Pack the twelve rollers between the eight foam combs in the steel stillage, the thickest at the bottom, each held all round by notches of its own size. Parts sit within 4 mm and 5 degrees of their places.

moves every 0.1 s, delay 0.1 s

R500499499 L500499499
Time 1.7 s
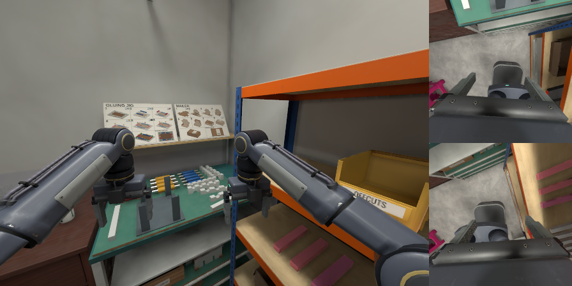C513 R526580342500600500597500523110e566549280 L440578337500600500597500523110e431551266 E487513

R500497499 L500497499
R500493499e500493500 L500492499e500493500
R500486499e500485500 L500486499e500485500
R500479499e500480500 L500479498e500480500
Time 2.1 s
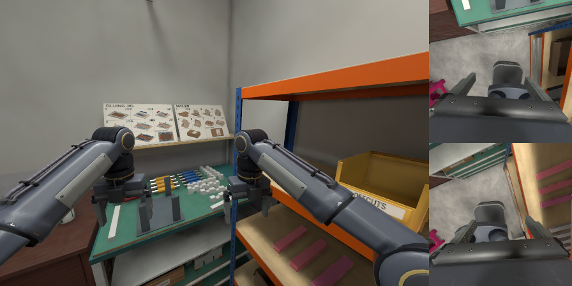C513 R526580342500600500597500523110e565549280 L440578337500600500597500523110e431551266 E487513

R500474499e499479502 L500474499e501480502
R500473499e498478502 L500473499e502479503
R500477499e499479501 L500477499e501480502
R500478499e500479500 L500478499e500479501
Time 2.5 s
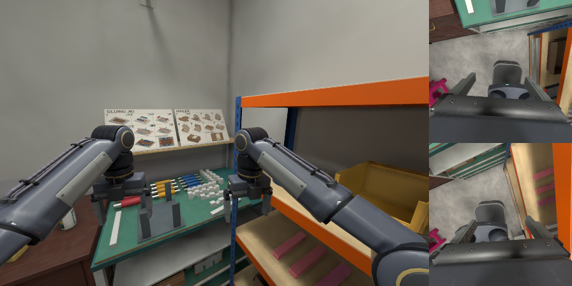C513 R526578342500600500597500523110e565549281 L440576337500600500597500523110e432551267 E487513

R500479499e500479500 L500479499e499479500
R500478499e500479500 L500478499e500479501
R500478498e500479500 L500479499e500479500
R500479499e500479500 L500479499e500479500
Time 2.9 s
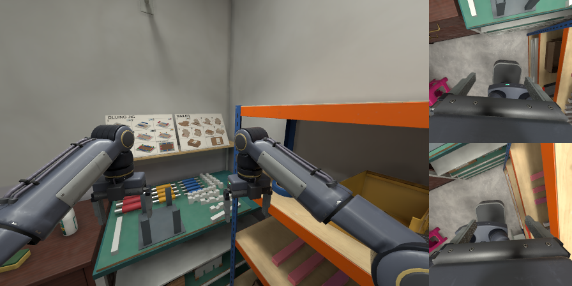C513 R526578342500600500597500523110e565549281 L440576337500600500597500523110e432551267 E487513

R500478499e500479500 L500478499e500479500
R500479499e500479500 L500479499e500479500
R500480499e501479500 L500481499e499479499
R500484499e502479499 L500484498e498478497
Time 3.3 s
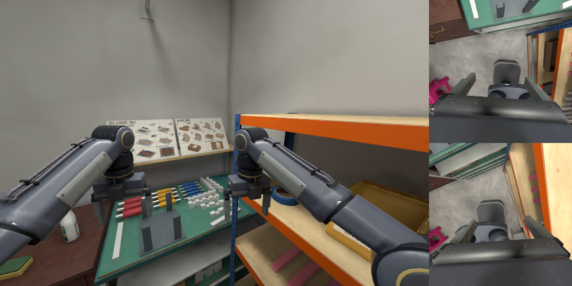C513 R526579342500600500597500523110e565549281 L440577337500600500597500523110e431551266 E487513

R500490499e501485498 L500490498e499485498
R500496498
hold
hold
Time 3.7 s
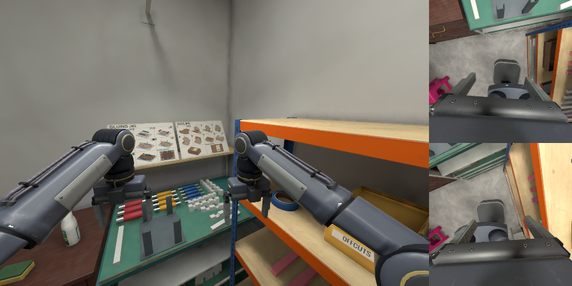C513 R526580342500600500597500523110e565549280 L440578337500600500597500523110e431551266 E487513

hold
hold
B503500507
B509499519
B517498534
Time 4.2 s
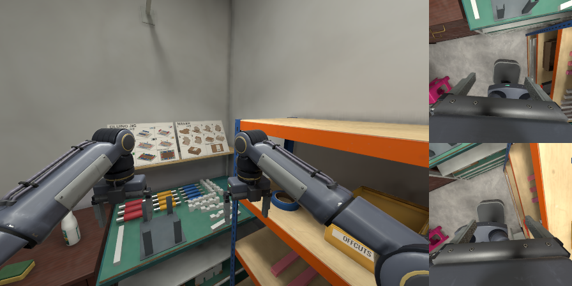C513 R526580342500600500597500523110e565549282 L440578337500600500597500523110e430551266 E487513

B523497547
B528497557
B532497567
B534498571
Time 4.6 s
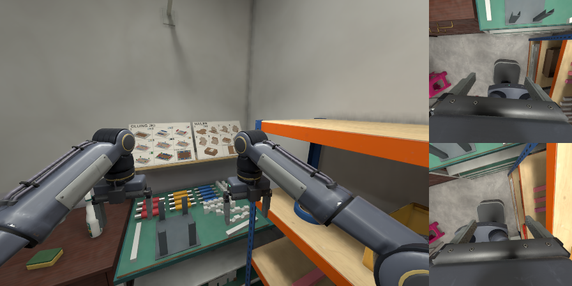C513 R526580342500600500597500523110e565549281 L440578337500600500597500523110e431551266 E487513

B535498573
B535497573
B533497568
B529498561
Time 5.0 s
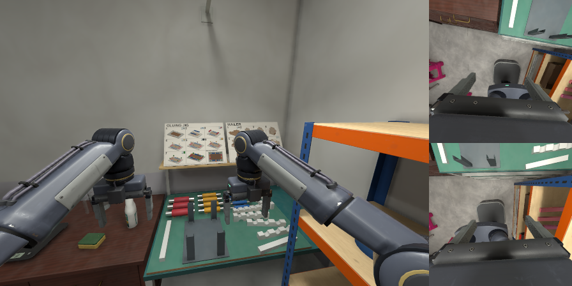C513 R526580342500600500597500523110e564549283 L440578337500600500597500523110e430551265 E487513

B524498550
B518498537
B512498524
B505499510
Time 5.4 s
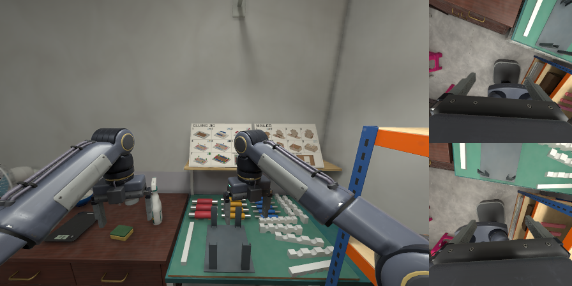C513 R526580342500600500597500523110e565549280 L440578336500600500597500523110e431551265 E487513

B505497510
B511492521
B520486537
B527481550
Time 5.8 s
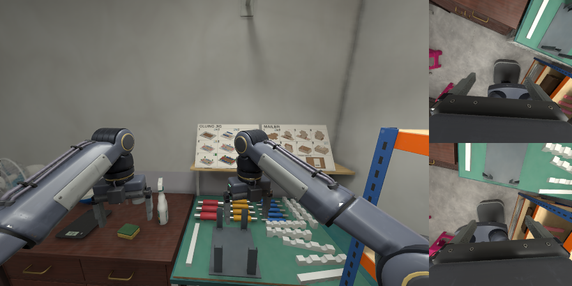C513 R526580343500600500597500523110e565549284 L440578337500600500597500523110e431551267 E487513

B532478559
B537476567
B540474573
B541473575
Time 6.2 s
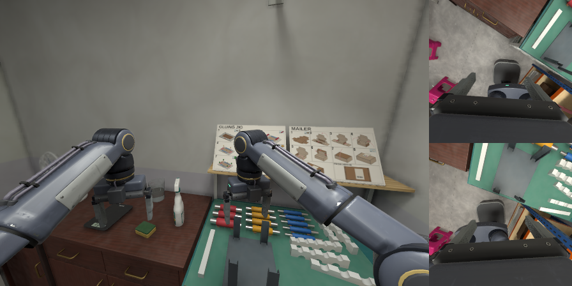C513 R526580343500600500597500523110e565549285 L440578337500600500597500523110e431551267 E487513

B540474573
B537476568
B531479557
B525482548
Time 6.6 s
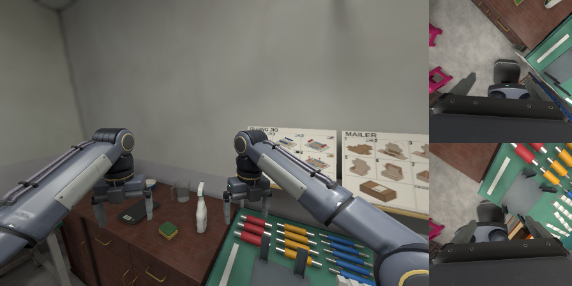C513 R526580342500600499597500523110e565549282 L440578337500600500597500523110e431551265 E487513

B519487536
B511492521
hold
hold
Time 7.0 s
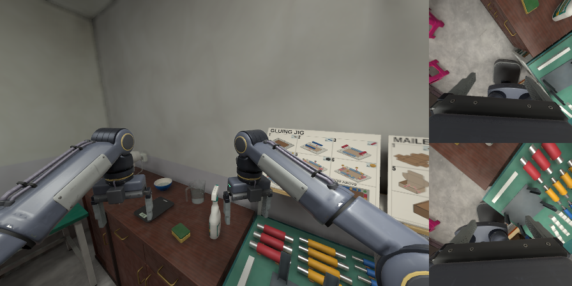C513 R526580342500600500597500523110e565549279 L440578336500600500597500523110e431551264 E487513

hold
hold
hold
hold
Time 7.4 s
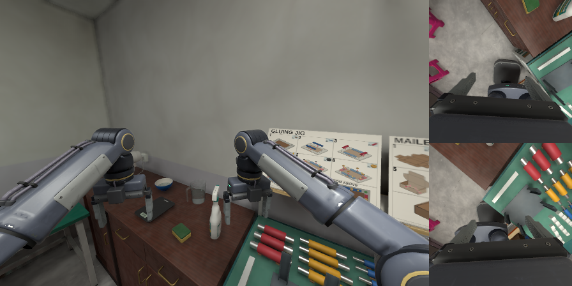C513 R526580342500600500597500523110e565549280 L440578337500600500597500523110e431551266 E487513

hold
hold
E487511
E460532
E425559
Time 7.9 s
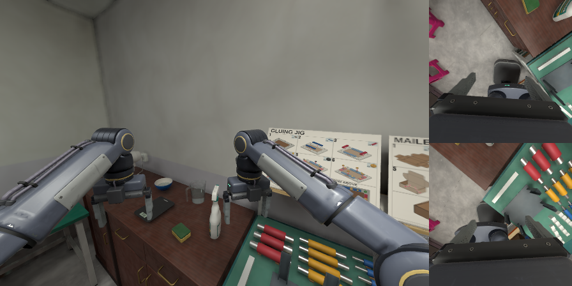C514 R523580343500600500597500525110e564548282 L437578335500600500597500525110e430551264 E486514

E394583
E377597
E375598
E391586
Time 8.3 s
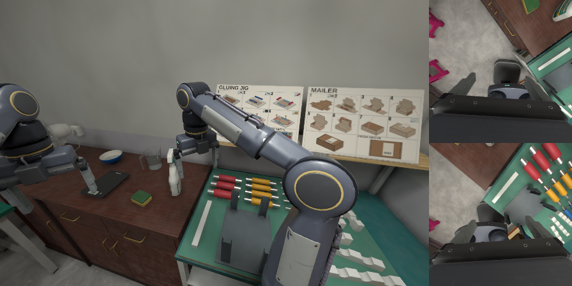C533 R473572342500600500578500563110e536541303 L398570300500600500578500563110e421543232 E461534

E423561
hold
hold
hold
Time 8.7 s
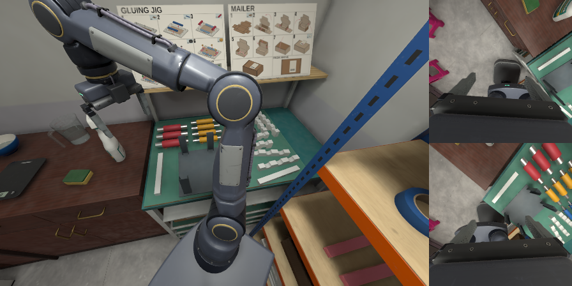C548 R438566329500600500553500585110e510535313 L381565265500600500554500584110e424538208 E442549

hold
hold
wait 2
R501500500
R502502504500502500500
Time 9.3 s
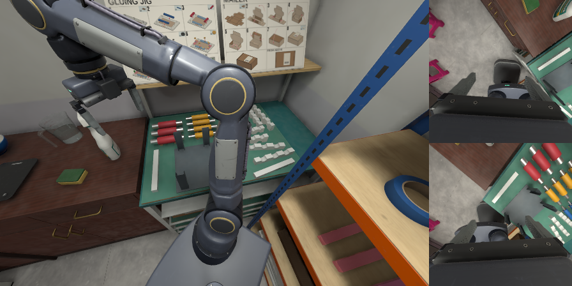C548 R438566329500600500553500585110e509535313 L380565264500600500553500585110e424537208 E442549

R505505512499505500500
R509510522498509500500
R514514531498512500500
R521518538497516499500
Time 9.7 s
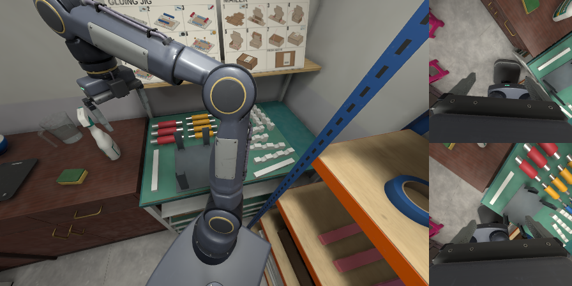C548 R441571338500600497563502578110e511535314 L380565264500600500553500585110e424537208 E442549

R528522544497519499500
R536527549497522499500
R545529551497525500500
R556531553497529500500
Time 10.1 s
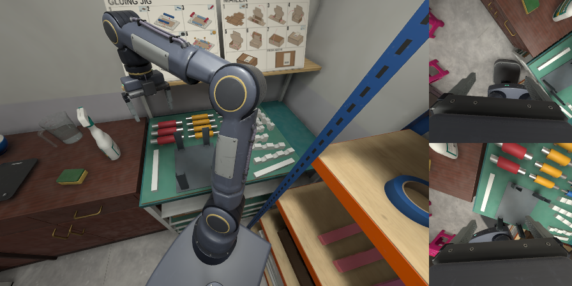C548 R456582359500600492584505554110e516536315 L380565264500600500553500585110e425537208 E442549

R566532548497530499500
R576534543498532499500
R584533536499533499500
R588530526500533498500
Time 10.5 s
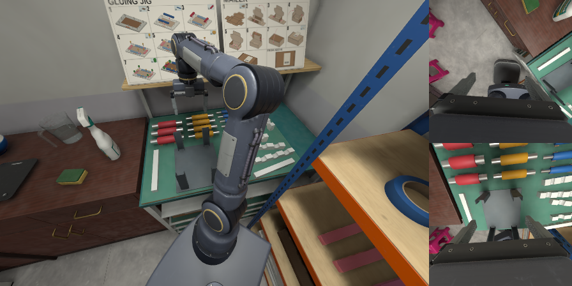C548 R486597378496599489599505510110e522536313 L380564264500600500553500585110e424537208 E442549

R594528516500534498500
R594525504501533498500
R593522493502533497500
R586517484502531496500
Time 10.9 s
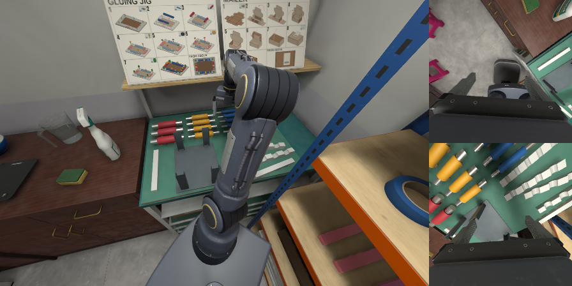C548 R527608381494599492592503460110e526535309 L380564264500600500553500585110e424537208 E442549

R580513477502529496500
R573510472502527496500e500497489
R562507470502524497500e498497491
R553505470502521496500e498498491
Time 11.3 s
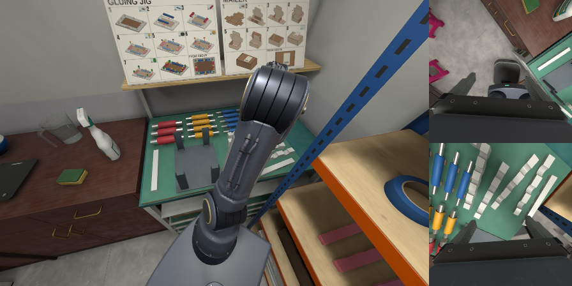C548 R561614369496600498565500424110e527534304 L380565264500600500553500585110e424537208 E442549

R540503473502516497500e499498492
R530502478502512497500e498498494
R520500484501508498500
R510500491500504499500
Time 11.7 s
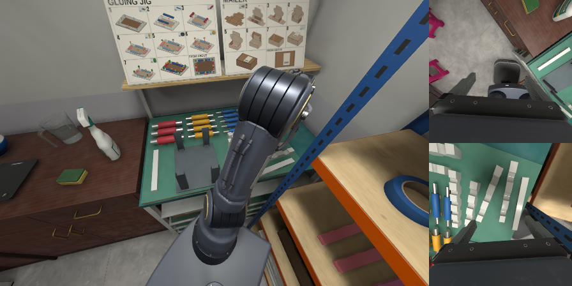C548 R572614361500600500552500415110e526534302 L380565264500600500553500585110e424537208 E442549

hold
hold
R500499499
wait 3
R501499498
hold
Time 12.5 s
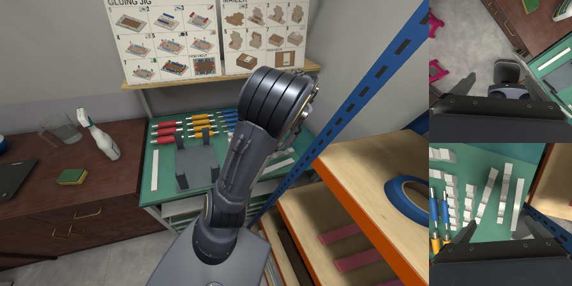C548 R572615361500600500552500415110e526534302 L380565264500600500553500585110e424537208 E442549

hold
hold
R503505499501501500460
R506513500501502500460
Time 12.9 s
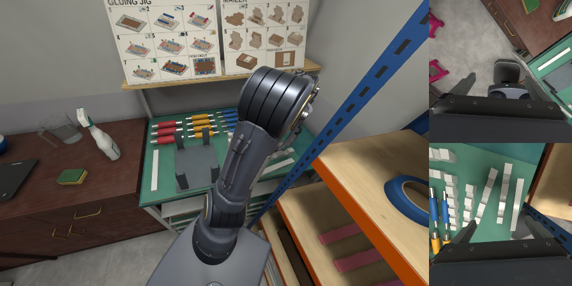C548 R573615360500600500552500414110e526534302 L380565264500600500553500585110e424537208 E442549

R511524501500504500460
R516533502500506500500
R519540503500508499460
R520542503500510499460
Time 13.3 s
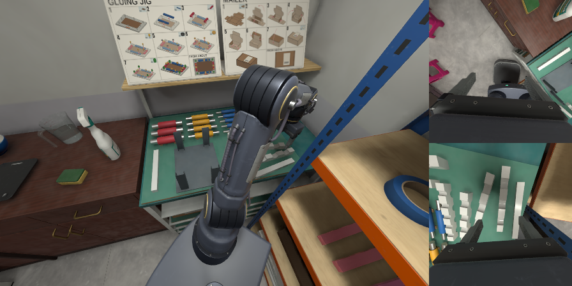C548 R579629362500600500544500410066e526537315 L380565264500600500553500585110e424537208 E442549

R518539503501509500471
R517535502501508500500
R512525502500506499500
R507516501500504499500
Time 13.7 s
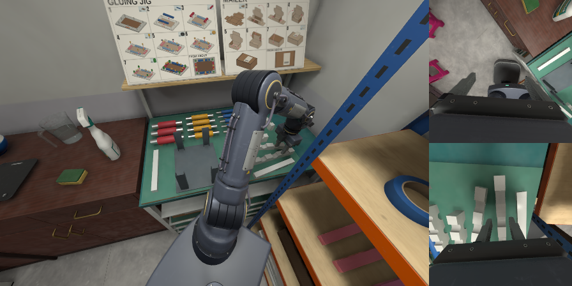C548 R586644363500600500533500406037e527545329 L380565264500600500553500585110e424537208 E442549

R503508500
hold
hold
hold
R502504498
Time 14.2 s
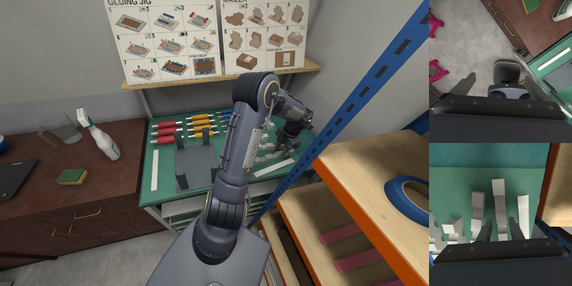C548 R587646363501600500532500405037e528546331 L380565264500600500553500585110e424537208 E442549

R504510497
R503514498500501501500
R501514499
R501513499
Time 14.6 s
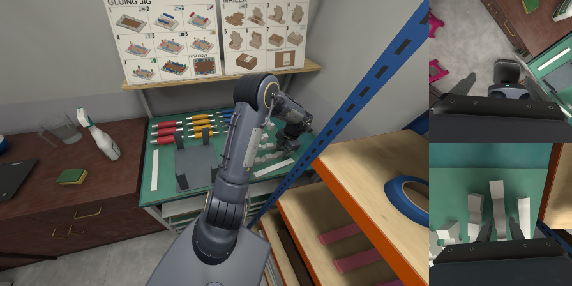C548 R588652363500600500531500405037e529549335 L380565264500600500553500585110e424537208 E442549

R500510498
R500505498
hold
hold
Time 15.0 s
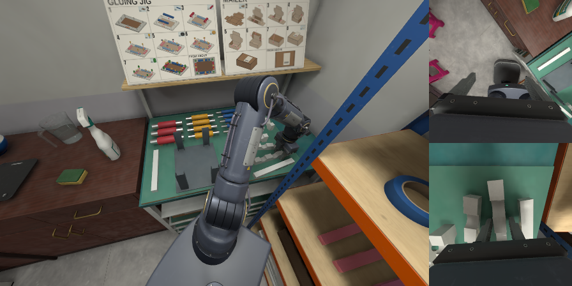C548 R588655363500600500531500405037e530550336 L380565264500600500553500585110e424537208 E442549

R500499499501500500477
hold
hold
hold
hold
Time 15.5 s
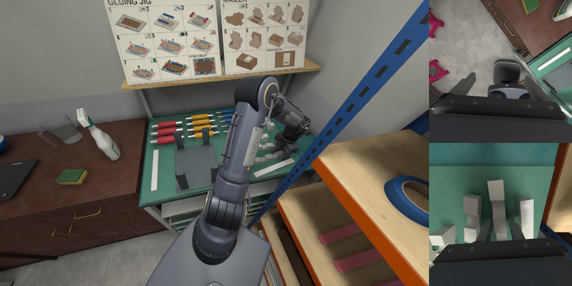C548 R588655363500600501531501405033e530550336 L380565264500600500553500585110e424537208 E442549

hold
R500498499
R501490499
R500479499
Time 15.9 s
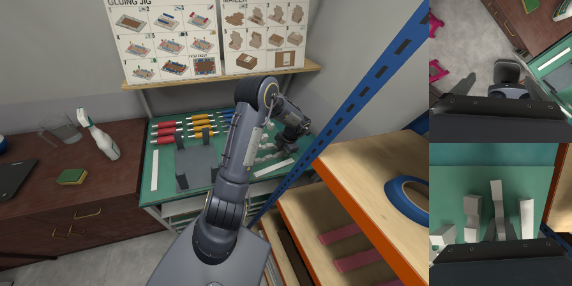C548 R588653363500600501531501405016e530550335 L380565264500600500553500585110e424537208 E442549

R495468498500498500500
R488460498500494500500
R476461498500489500500
R466467498499484500500
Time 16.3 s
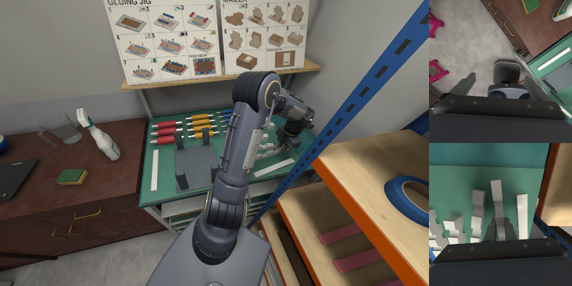C548 R584640363500600501536501407016e526541323 L380565264500600500553500585110e424537208 E442549

R459474498499481500500
R458481498499480500500
R458485498500480501500
R460488498500481501500
